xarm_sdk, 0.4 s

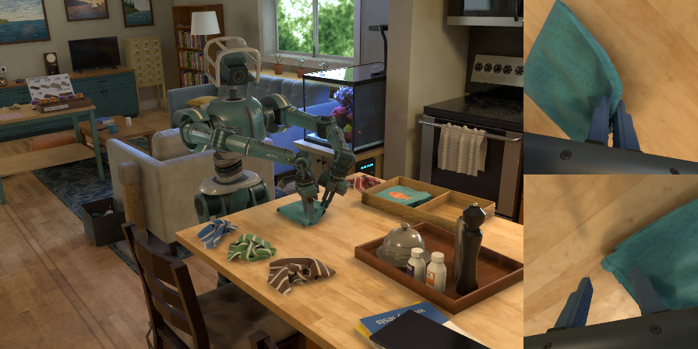R 587 -61 57, 1 11 -99, -93 36 3, 48. L 556 49 51, -29 -20 -94, 82 45 -35, 7. Base. Camera 1931 -1220 843, -77 55 -33, 59 80 -5
right.set_servo_cartesian([586.5, -61.1, 57.0, 178.0, 5.9, -111.2])
right.set_gripper_position(369)
left.set_servo_cartesian([555.9, 49.1, 51.5, -159.5, 2.0, 119.5])
left.set_gripper_position(52)
base.move(0.0, 0.0, 0.0)

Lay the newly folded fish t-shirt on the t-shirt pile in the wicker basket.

right.set_servo_cartesian([574.6, -60.9, 55.9, 168.7, 4.5, -120.6])
left.set_servo_cartesian([555.8, 49.0, 51.7, -159.5, 2.0, 119.5])
left.set_gripper_position(42)
base.move(0.1, -0.1, 0.0)
